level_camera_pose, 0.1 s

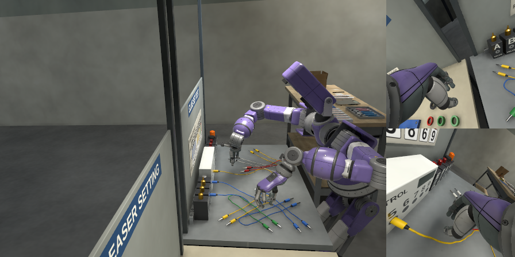R 205 806 1694, -6 100 1, 13 0 99, 25, tips 15 27 124, 23 67 125, 6 67 125, -10 40 64. L 259 676 1030, 0 100 0, 97 0 23, 26, tips 15 -26 124, 23 -67 126, 6 -67 125, -10 -41 66. Base. Camera 899, -2 32 95, 100 5 0
R551701674494600501513500599025t500500500i500500500m500500500r500500500 L565669508500600500597500523026t500500500i500500500m500500500r500500500 B500500500

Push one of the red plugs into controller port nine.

R565702679495600501502499600025t500501500r500500502 L565669508499600500597501523026r500500499
